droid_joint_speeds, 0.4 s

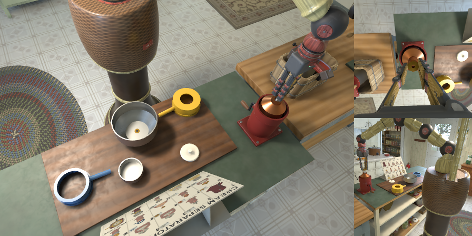R joints -5 59 1 62 0 58 -155, 814 68 260, -1 0 -100, -35 -94 0, 31. Torso joints 463. Base. Camera 847 -585 907, -32 42 -85, 76 64 3

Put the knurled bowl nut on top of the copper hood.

[0.00, 0.02, 0.01, -0.01, 0.00, -0.03, 0.00, 1.00, 0.000, 0.000, 0.000, 0.000]
